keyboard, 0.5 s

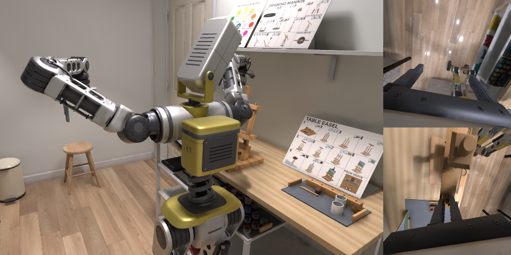R 260 263 1509, -18 98 -11, -57 -19 -80, 13. L -433 283 1037, 0 100 0, 85 0 53, 110. Base. Camera 612, 1 29 96, 100 -3 0

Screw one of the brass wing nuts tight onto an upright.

R> k8 e43 l5 x13
